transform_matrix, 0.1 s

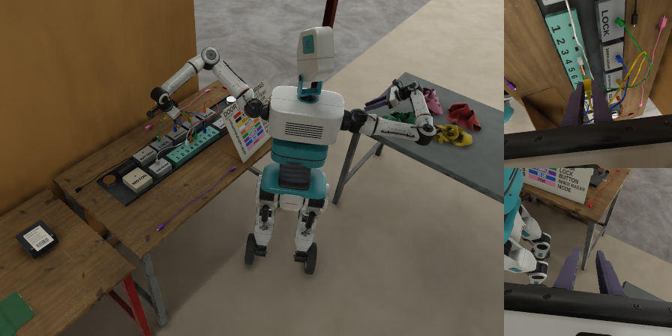R 362 -344 223, 14 75 -65, 98 -18 0, 31. L 34 617 221, 41 -13 -90, 56 82 14, 14. Base. Camera -1443 93 1496, 69 6 -72, 14 -99 5
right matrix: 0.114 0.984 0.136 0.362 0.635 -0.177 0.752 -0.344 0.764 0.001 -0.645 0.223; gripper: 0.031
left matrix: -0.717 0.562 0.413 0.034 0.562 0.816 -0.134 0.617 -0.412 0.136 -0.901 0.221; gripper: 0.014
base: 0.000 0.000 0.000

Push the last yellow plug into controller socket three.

right matrix: 0.114 0.984 0.136 0.363 0.636 -0.178 0.751 -0.344 0.763 0.001 -0.646 0.223
left matrix: -0.700 0.527 0.482 0.032 0.461 0.849 -0.258 0.616 -0.545 0.041 -0.837 0.173; gripper: 0.000
